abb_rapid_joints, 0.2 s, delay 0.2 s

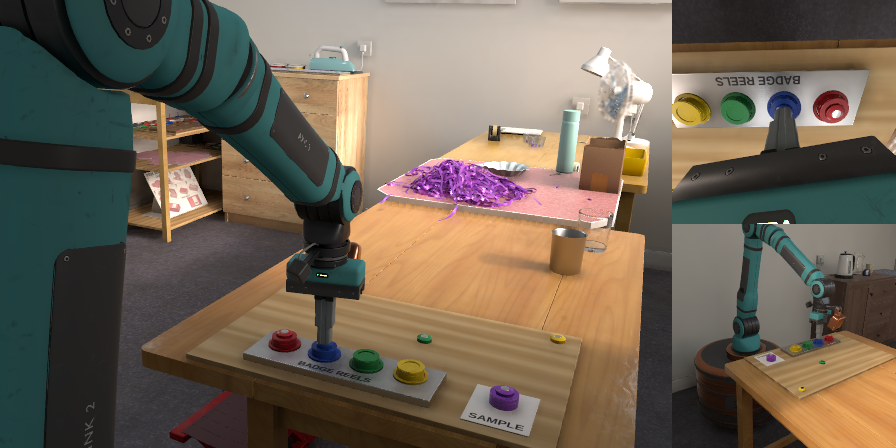R joints 8 6 116 0 58 -8, 653 -81 55, 0 0 -100, 0 100 0, 0. Camera -244 -292 508, 94 21 -29, 22 -97 3
MoveAbsJ [7.7,5.7,115.7,-0.2,58.4,-7.6], vmax, fine, tool0;
g_MoveTo 0.0;

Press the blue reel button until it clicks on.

MoveAbsJ [7.8,5.4,115.1,-0.1,59.6,-7.7], vmax, fine, tool0;
